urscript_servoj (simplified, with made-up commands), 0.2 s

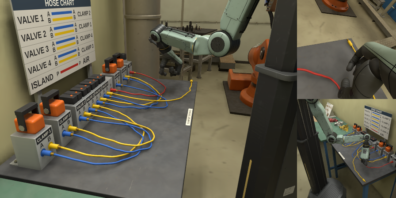R joints -25 12 86 -28 -102 109, 548 118 69, 10 18 -98, 7 -98 -17, 11, tips 22 35 128, 23 78 131, 8 52 89, -13 48 80. Torso joints 830. Base. Camera -587 653 462, 86 -32 -39, -35 -94 0
servoj([-0.4395, 0.2018, 1.5048, -0.4844, -1.7716, 1.9032])
rq_move(230)
set_thumb([0.022, 0.035, 0.128])
set_index([0.023, 0.078, 0.131])
set_middle([0.008, 0.052, 0.089])
set_ring([-0.013, 0.048, 0.080])
set_torso([0.830])
set_base([0.000, 0.000, 0.0000])

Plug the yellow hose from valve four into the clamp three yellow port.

servoj([-0.3612, 0.1824, 1.4820, -0.5557, -1.7688, 1.9701])
rq_move(229)
set_middle([0.008, 0.053, 0.089])
set_base([0.000, 0.000, 0.0001])
